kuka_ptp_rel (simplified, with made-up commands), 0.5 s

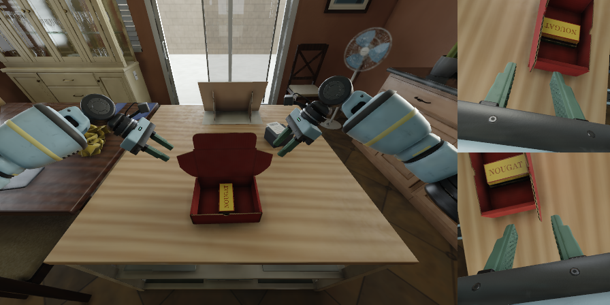R joints 105 37 -62 80 99 -89 -51, 593 -169 231, -1 50 -87, 100 4 0, 45. L joints 106 48 -72 82 116 -74 -60, 589 208 214, 3 -67 -74, -100 -3 -2, 45. Torso joints 389. Base. Head 0 42. Camera 205 0 558, 74 0 -67, 0 -100 0

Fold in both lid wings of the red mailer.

R: PTP_REL {A1 0.18, A2 -0.61, A3 0.03, A4 -1.46, A5 0.09, A6 -0.37, A7 -0.85}
L: PTP_REL {A1 0.00, A2 -0.03, A3 0.00, A4 -0.05, A5 0.00, A6 -0.01, A7 -0.01}
